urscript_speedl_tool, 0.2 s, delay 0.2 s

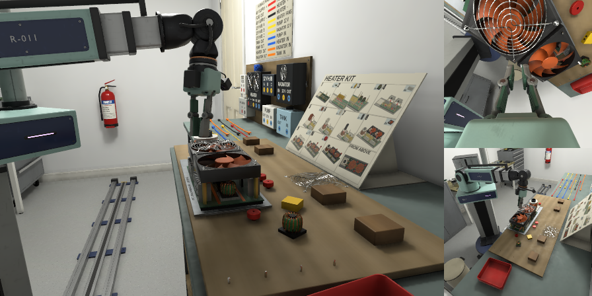R -56 122 678, -9 98 -19, 84 -3 -55, 15. Base. Camera 276, -1 24 97, 100 3 0

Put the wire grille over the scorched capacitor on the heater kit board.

speedl(in_tool([0.009, 0.001, 0.039, 0.00, 0.00, 0.00]), a=5)
rq_move(215)
set_base([0.000, 0.000, 0.00])
